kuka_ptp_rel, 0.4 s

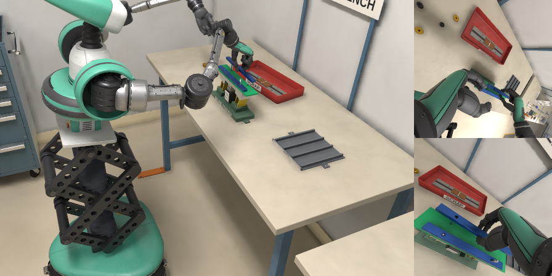R joints 88 12 -60 73 42 -90 49, 644 -11 1044, 0 0 -100, 100 -1 0, 13, tips 15 32 124, 24 60 125, 6 60 125, -10 43 56, -22 42 51. L joints 106 52 -85 66 130 -75 87, 626 201 1136, -2 -99 -16, -45 -14 88, 35, tips 15 -22 124, 23 -72 125, 7 -72 125, -10 -41 66, -21 -39 59. Torso joints 233. Base. Camera -112 -1315 1750, 34 74 -58, 91 -41 2

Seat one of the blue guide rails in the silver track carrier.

R: PTP_REL {A1 -0.92, A2 0.30, A3 -0.25, A4 0.58, A5 -0.48, A6 0.50, A7 0.37}
R: GRIP(0.0)
L: GRIP(35.7)
